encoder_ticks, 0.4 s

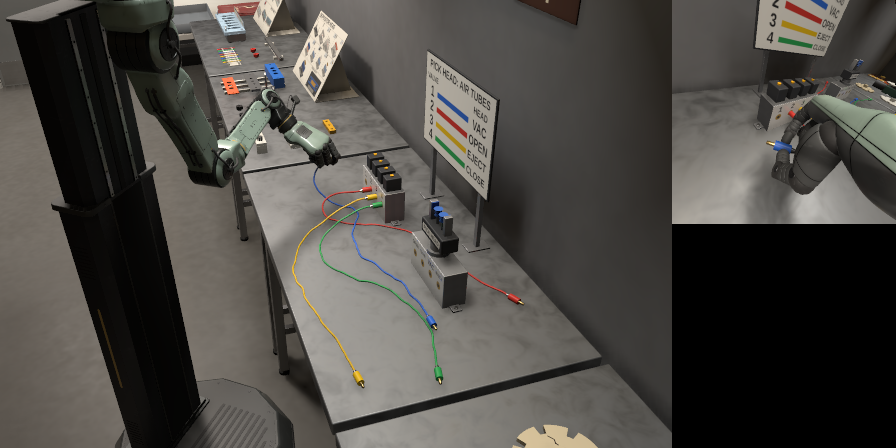R joints -93 20 83 -47 -98 107, 220 564 969, 19 30 -94, 95 -30 10, 2, tips 23 40 128, 25 68 131, 8 54 76, -14 51 68. Torso joints 779. Base. Camera 956 -1050 1862, -34 77 -53, 92 38 -4
992,2275,2995,1514,936,3268,2,23,40,128,25,68,131,8,54,76,-14,51,68,779,0,0,2048

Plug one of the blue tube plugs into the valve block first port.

1020,2323,2876,1492,859,3422,0,25,48,125,26,60,127,8,54,76,-14,51,68,779,0,0,2048
